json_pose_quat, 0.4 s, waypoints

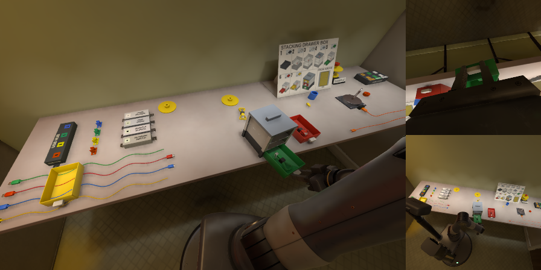R 327 -200 29, 49 33 -81, -55 84 1, 31. Base. Camera 16 160 613, 64 6 -77, 9 -100 0
{"arm": {"position": [0.327, -0.200, 0.029], "rotation": [0.295, -0.271, 0.912, 0.092], "gripper": 0.031}, "base": [0.000, 0.000, 0.000]}

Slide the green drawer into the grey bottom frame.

{"arm": {"position": [0.384, -0.155, 0.030], "rotation": [0.299, -0.248, 0.917, 0.086], "gripper": 0.000}}
